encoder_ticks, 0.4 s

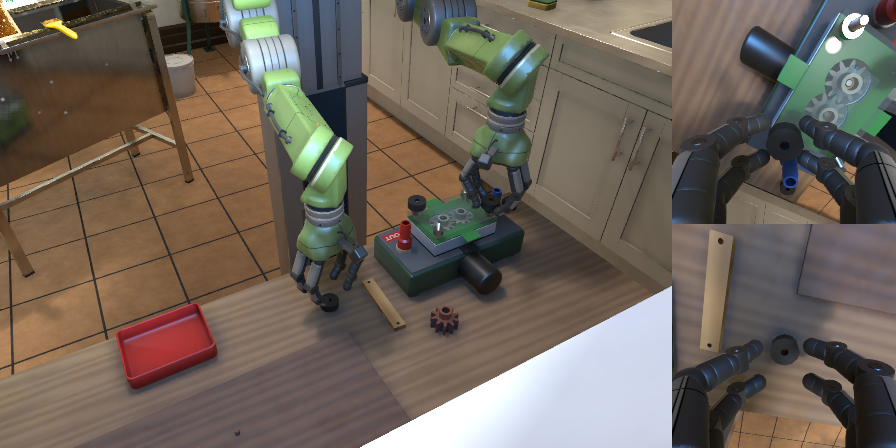R joints 8 -18 85 25 144 111 -148, 499 -258 915, 0 0 -100, 24 -97 0, 35, tips 18 -25 146, 18 25 146, -18 25 146, -18 -25 146. L joints -18 -7 85 23 44 -126 91, 521 60 995, 0 0 -100, -88 -48 0, 25, tips 18 21 146, 18 -20 147, -18 -21 147, -18 21 146. Torso joints 804. Base. Camera 1087 -517 1548, -71 34 -61, 45 89 -3
2141,1838,3010,2336,3683,3315,364,35,18,-25,146,18,25,146,-18,25,146,-18,-25,146,1849,1973,3013,2309,2551,615,3079,25,18,21,146,18,-20,147,-18,-21,147,-18,21,146,804,0,0,2048

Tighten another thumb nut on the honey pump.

2141,1836,3019,2336,3679,3323,360,35,18,-26,147,18,26,146,-18,25,146,-18,-26,146,1849,1971,3041,2280,2547,622,3628,16,18,17,146,18,-15,147,-18,-16,147,-18,16,146,800,0,0,2048
